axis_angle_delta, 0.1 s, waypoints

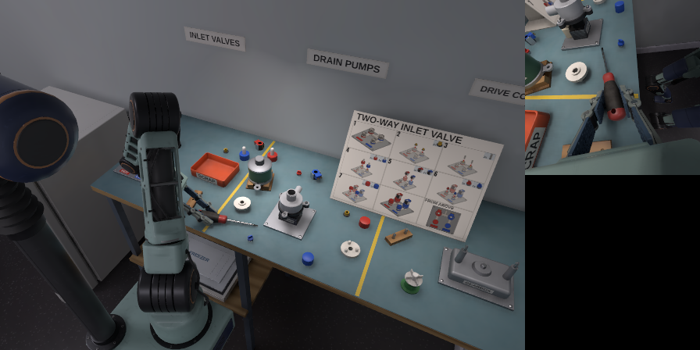R 349 136 24, 17 -69 -70, -97 -23 -1, 32. Base. Camera -224 -368 868, 65 35 -68, 45 -89 -2

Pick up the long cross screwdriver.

position: 0.4 -0.9 5.0; rotation: 0.21 -0.63 -0.75 6.5; gripper: 0.0
base: 0.0 -0.1 0.0
